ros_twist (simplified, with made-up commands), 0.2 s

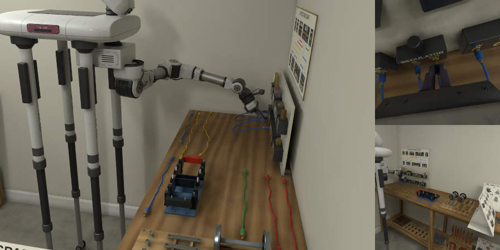R 866 319 68, 65 -2 -76, -3 -100 0, 12. Base. Camera 740 -1475 717, -14 92 -37, 98 17 4

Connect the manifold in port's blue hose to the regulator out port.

twist: {linear: {x: 0.052, y: 0.000, z: 0.002}, angular: {x: 0.00, y: 0.00, z: 0.00}}
gripper: {position: 0.000}
cmd_vel: {linear: {x: 0.000, y: 0.000}, angular: {z: 0.00}}
